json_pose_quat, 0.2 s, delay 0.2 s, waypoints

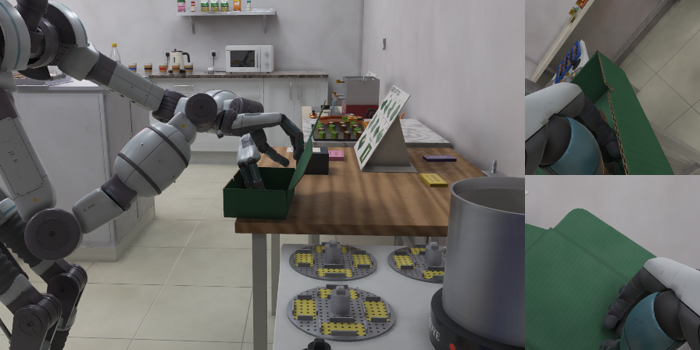R 801 -78 205, 57 2 -82, 82 4 57, 15, tips 21 40 153, 30 76 155, 6 74 153. L 711 47 73, 29 -5 -96, 2 100 -5, 8, tips 20 -44 151, 29 -70 152, 6 -75 154. Base. Camera 798 -1400 492, -5 97 -25, 100 5 -1
{"right": {"position": [0.801, -0.078, 0.205], "rotation": [0.210, 0.660, 0.689, 0.215], "gripper": 0.015, "thumb": [0.021, 0.040, 0.153], "index": [0.030, 0.076, 0.155], "middle": [0.006, 0.074, 0.153]}, "left": {"position": [0.711, 0.047, 0.073], "rotation": [0.146, 0.006, 0.989, -0.026], "gripper": 0.008, "thumb": [0.020, -0.044, 0.151], "index": [0.029, -0.070, 0.152], "middle": [0.006, -0.075, 0.154]}, "base": [0.000, 0.000, 0.000]}

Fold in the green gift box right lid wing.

{"right": {"position": [0.786, -0.074, 0.205], "rotation": [0.207, 0.660, 0.691, 0.212], "gripper": 0.018, "thumb": [0.022, 0.040, 0.153], "middle": [0.006, 0.080, 0.155]}, "left": {"position": [0.713, 0.050, 0.052], "rotation": [0.141, 0.008, 0.990, -0.017], "gripper": 0.011, "thumb": [0.021, -0.043, 0.152], "index": [0.030, -0.074, 0.154]}}
